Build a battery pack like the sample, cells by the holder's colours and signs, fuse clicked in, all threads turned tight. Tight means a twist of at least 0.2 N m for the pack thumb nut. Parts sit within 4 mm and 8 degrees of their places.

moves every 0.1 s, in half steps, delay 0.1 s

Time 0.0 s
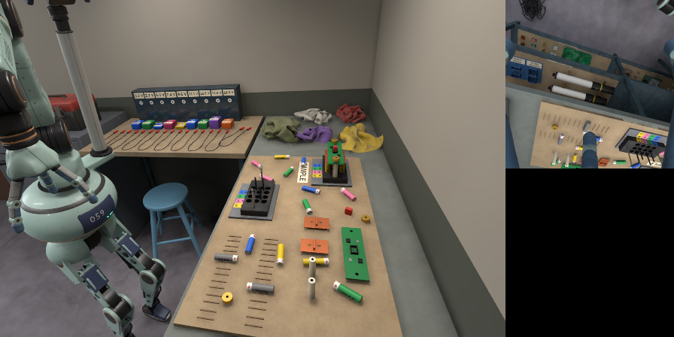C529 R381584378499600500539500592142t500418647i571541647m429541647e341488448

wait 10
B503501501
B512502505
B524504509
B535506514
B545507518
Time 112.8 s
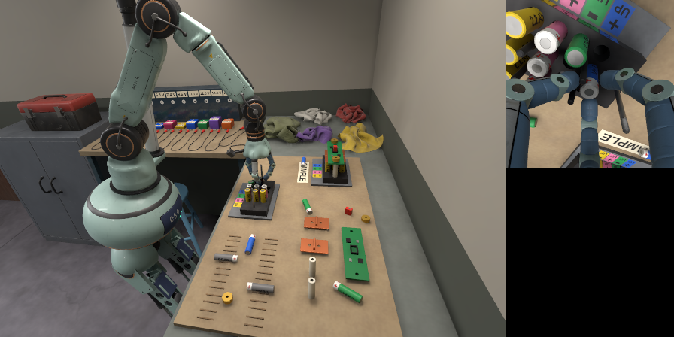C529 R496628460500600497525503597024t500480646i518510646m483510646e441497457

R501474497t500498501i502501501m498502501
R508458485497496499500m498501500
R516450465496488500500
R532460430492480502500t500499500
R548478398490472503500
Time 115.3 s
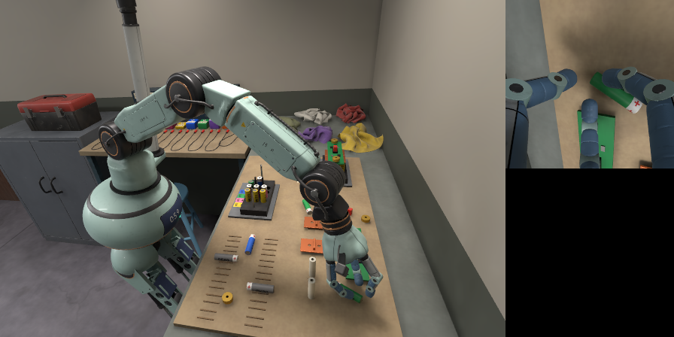C529 R546635350527592473435539566029t500477647i520511647m480511646e465537412

hold
R505526497498494501500
R509548496498488501500t500505500i495497500m504498500
R507540496500490500500
R504514498t500505500m504498500
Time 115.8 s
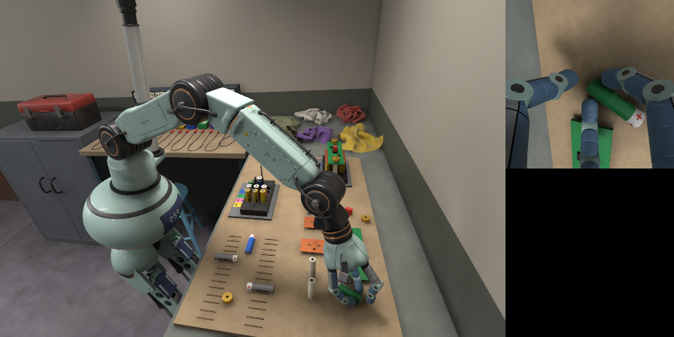C529 R548641350528592474432539562026t500479647i518510647m481511647e467540411

R498504501t500502499i496498498m503499499
Rt500502499m503498499
R500502500t500501500i499501500m502499500
R500500500m503500501
R498492501t500500501
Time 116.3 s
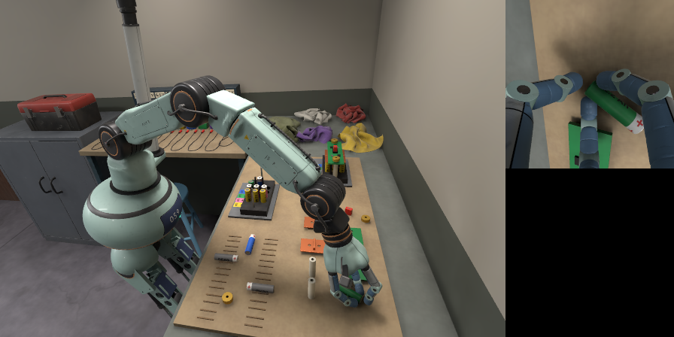C529 R548642350529592474431539561019t500483646i515508646m483508646e467542410

R497486499500504500500m503500500
R496486484500532500500m503500499
R494490470500562500500i498500499
R492494462500578500500
R493494463500576500500i497500499m503499499
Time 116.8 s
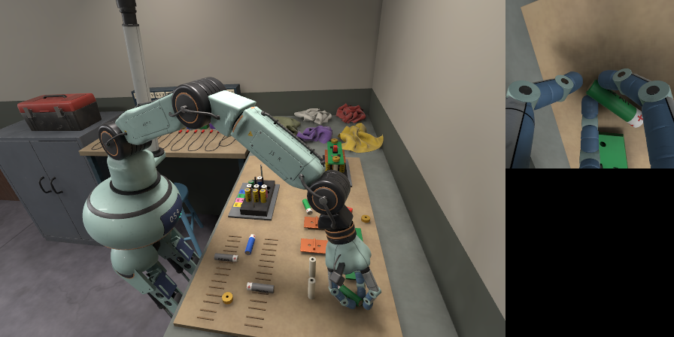C529 R546639346519592467453539580019t500483647i516509647m485509647e468543410

R496492479500546500500
R496488497m503499498
R495478513495502498500i496499499
R495472525489500496500
R492474533478500495500
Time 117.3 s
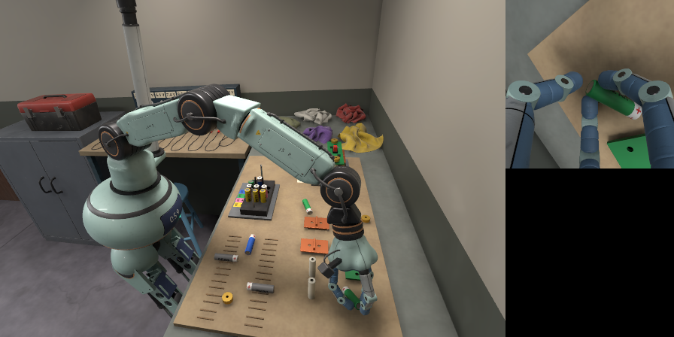C529 R544635343510591460478541588019t500483647i516509647m485509647e470547411

R489484537468502494500
R489490541467500492500
R492496542472500494500i496499498
R490500543485500496500m504500499
R491502540495500498500
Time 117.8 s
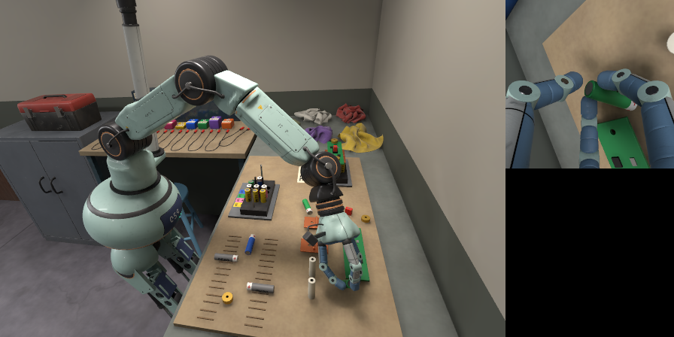C529 R542631353515577438481564575018t500483647i515508647m484508646e469533422

R493502526i496501499
Ri496502499
Rm504502499
hold
Ri496503499
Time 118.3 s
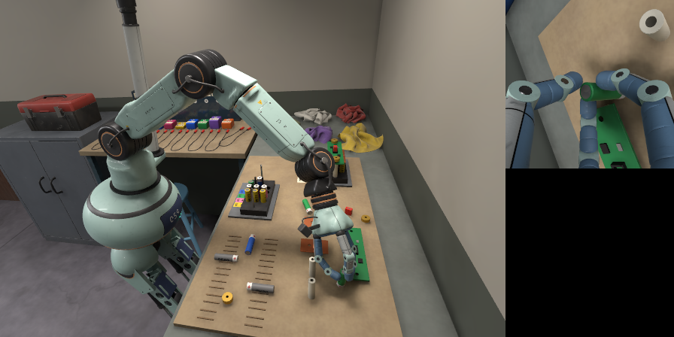C529 R541631358516576437482565574017t500483647i515507646m485507646e468530426

R500502504m504503499
R501502511
R500502513
R500504513i495502500m505502500
hold
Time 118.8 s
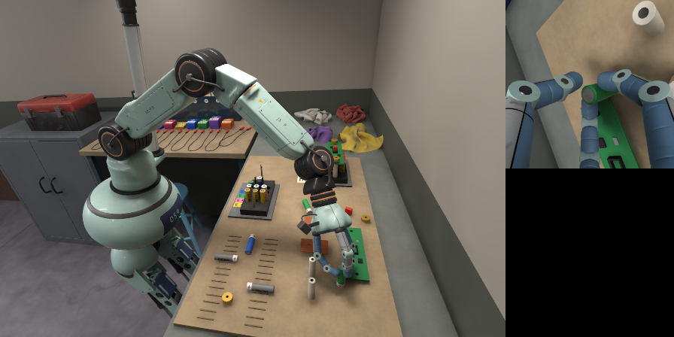C529 R541631360516576437482565574018t500483647i515509646m485509646e468529427

R501502502
hold
hold
R499500498t500495500i500504499m500504499
R499498498505500502500t500493499i502506498m498506498
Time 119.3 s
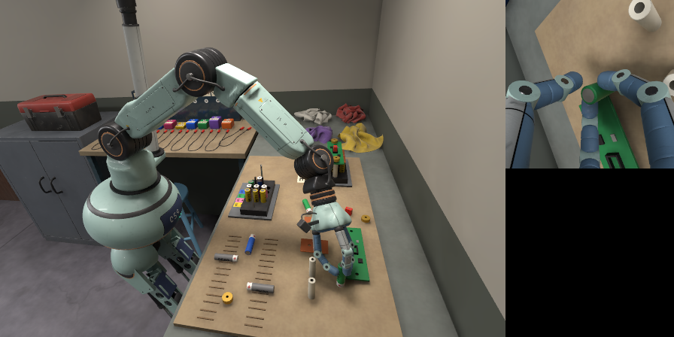C529 R541631361516576437482565574018t500483647i515509647m485509647e468529427

R500496496523502506500i503506498m497506498
R499492494544502512500t500497500i504504499m496504499
R502492495555500513500i504501500m496501500
R503492496561498514500t500502500i501497501m499497501
R503494496561498514500t500503499i499496500m502495500
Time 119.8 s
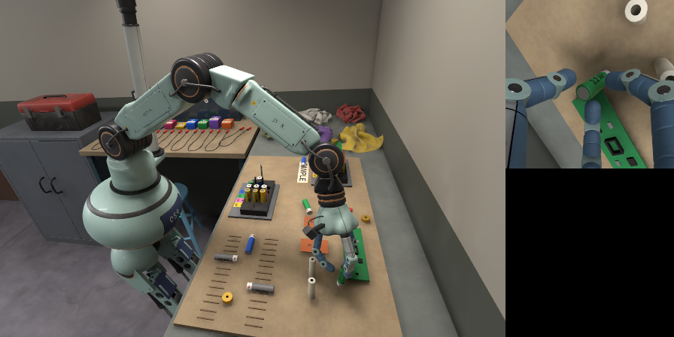C529 R540630361508593465478535591032t500476647i520515646m480515646e467531421

R504498498560500513500t500503500i500497501m500497501
R502500499540500509500t500504500i493495500m505496500
R500500500517498503500i497498501m503498501
R498498501t500504500i496498500m504498500
Rt500504500i496498500m504497500
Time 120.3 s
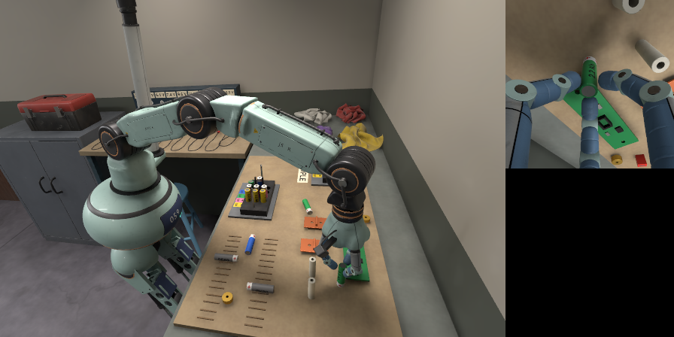C529 R541630362500600500476500597021t500482646i516509647m484509647e469548409

Rt500501500i499499499m501499499
Rt500503499i494497498m506497498
Rt500506497i491495495m509495495
Rt500505498i493496497m507496497
Rt500506497i493496496m507496496
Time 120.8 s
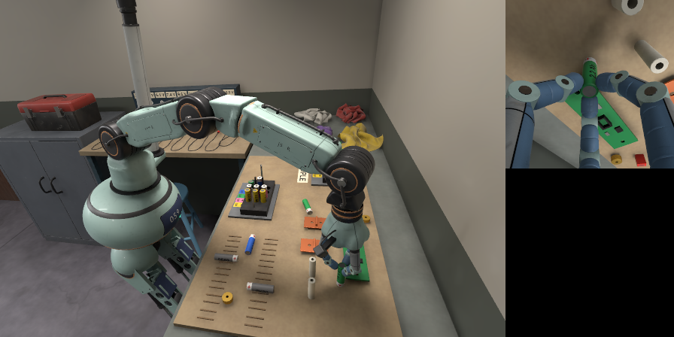C529 R540630362500600500476500597014t500484646i513508646m487507646e469548409

hold
R498490505i492495496
R494480514m508496496
R481470543500496500500
R466466575500492500500t500506497m508495496
R454462601500488500500t500507496i490494495m509495495
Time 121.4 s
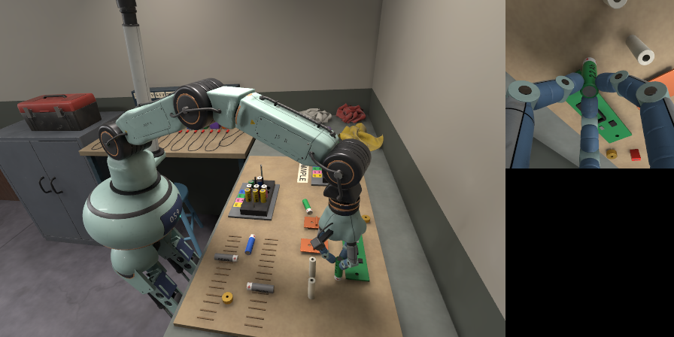C529 R538625368501600500474500597013t500485646i513507646m487507646e466534415

R449464613501488502500t500508496i489494494m510494494
R447464618501488502500m510494495
R447468618501488502500
R445470619501488502500
R446470621501488502500
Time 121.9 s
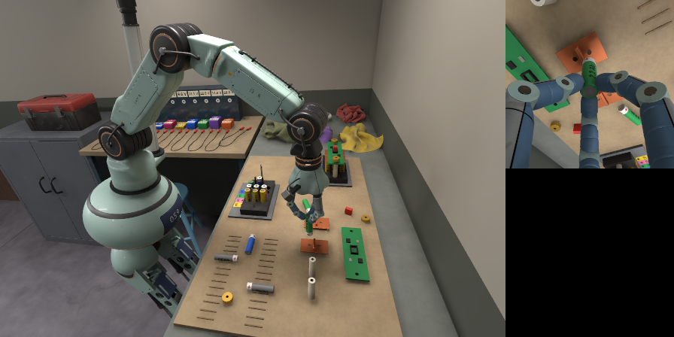C529 R525616396501600499464501593013t500485645i513507646m487507646e455512430

R447472622501486502500
R448476620501486502500
R446480621501488502500
R446484621503488501500
R449494617504488503500
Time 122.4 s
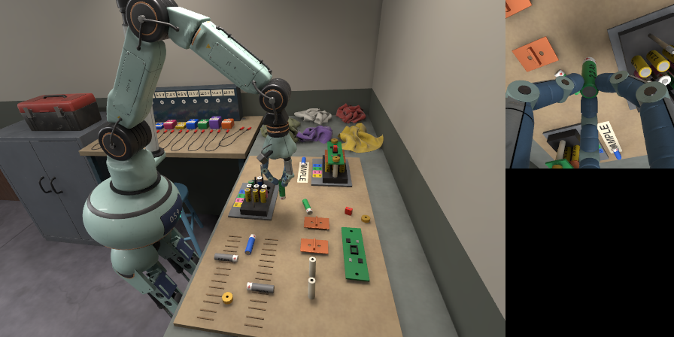C529 R511609429501600499453502588013t500485645i513507646m487507646e440497446

R455506607502490504500
R468520574501492502500
R482532540
R495530516503498501500
R500520504i490493495
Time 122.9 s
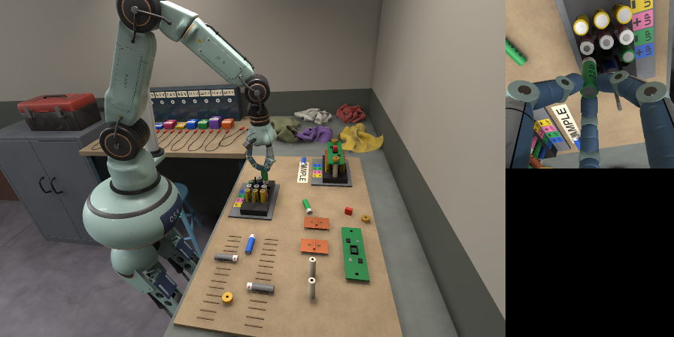C529 R500612452500600499446501584013t500485645i513507646m487507646e434493453

hold
R500502500
hold
hold
R503514501499498503500
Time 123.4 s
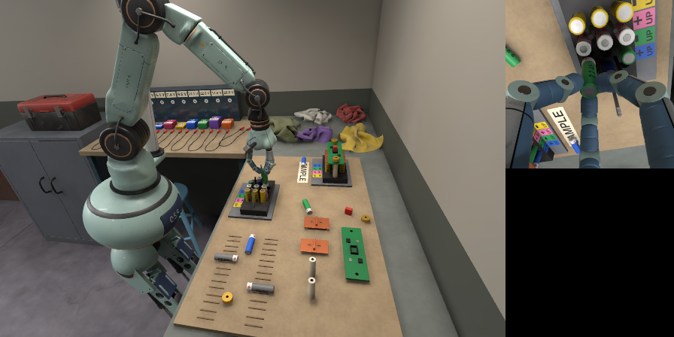C529 R500615453500600500446500584013t500485645i513507646m488507646e435494453

R503528501499496503500
R503530501498496501500
R500526500500496500500
R497520499500496500500
R499514498500496500500
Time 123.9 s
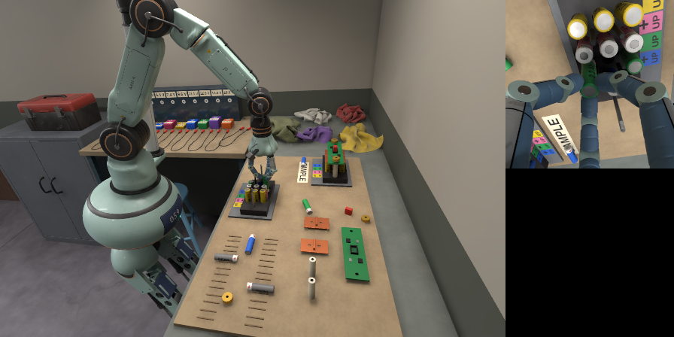C529 R500622453499600499443500582013t500485645i513507646m488507646e440496453

R500512500
R500512500
R500508500m510493494
hold
hold
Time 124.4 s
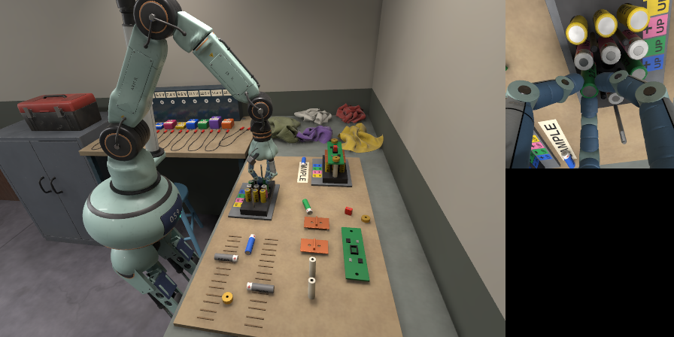C529 R500624453499600499442500581013t500485645i513507646m487506646e442497453

hold
R501508502t500509496i489493494m511493494
R500518500
R500516500
R500510500t500507497i491494495m508495495
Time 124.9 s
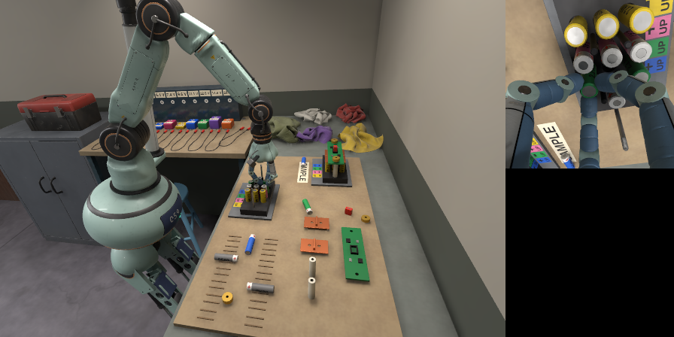C529 R500627453498600499442500581013t500485646i513507646m488506646e443498453

Rt500502499i497498499m503498499
Rt500499500i501501500m499501500
Rt500497500i503502500m497502500
Rt500496500i504502500m496502500
hold
Ri503502500m497502500
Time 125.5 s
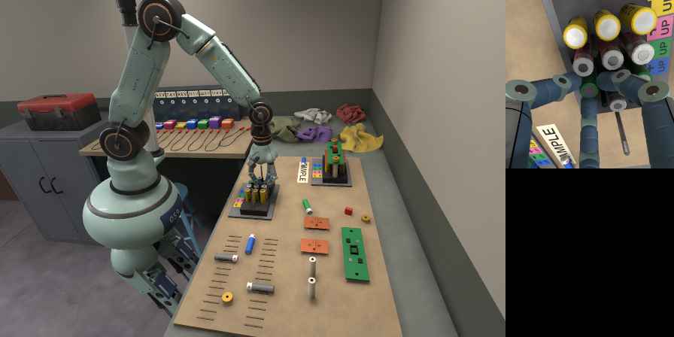C529 R500628453499600499442500581019t500481646i515508646m485508646e444499453

hold
R500498500t500499500m498502500
R500486500t500499501m499502501
R504472503500502500500t500498501i502501501m498502501
R512456516500508500500
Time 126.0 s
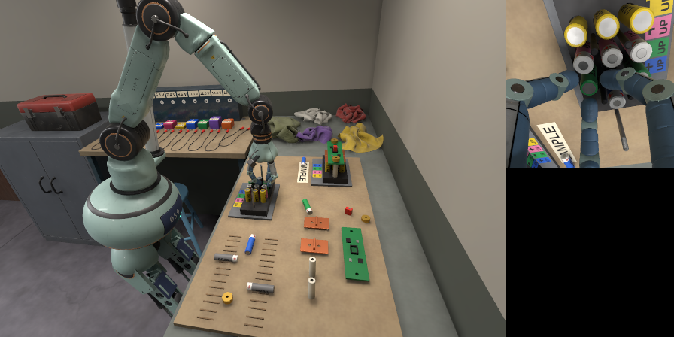C529 R501626453499600499442500581026t500479646i518510646m481511646e443498453

R526450534500518500500
R551466566500532500500t500499500i501501500
R574494595500542500500
R585516608502546499500
R584526606502546499500
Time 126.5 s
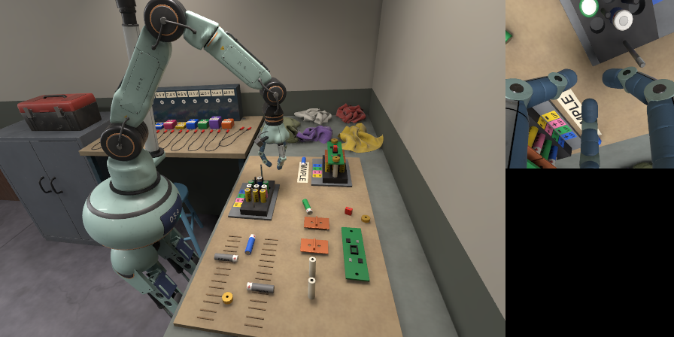C529 R513618469499600499465501594029t500477647i520511647m480511647e445499459

R584532606502548499500
R584538606501548497500
R578544599501544497500
R570546591503540496500
R550542565503530496500
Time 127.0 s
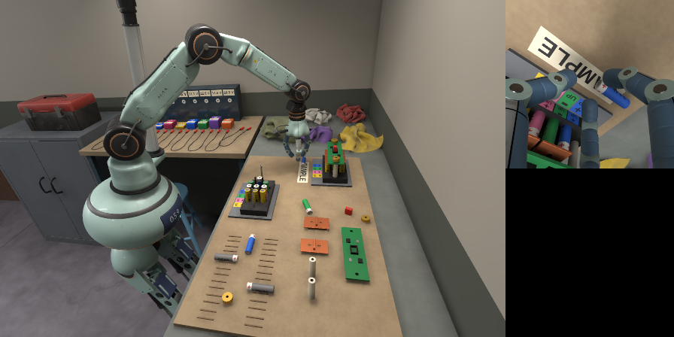C529 R535628497499600499508501600030t500477647i520512647m480511647e464517473

R529538535502518499500
R512528512502508499500
R505518502
R500508500
hold
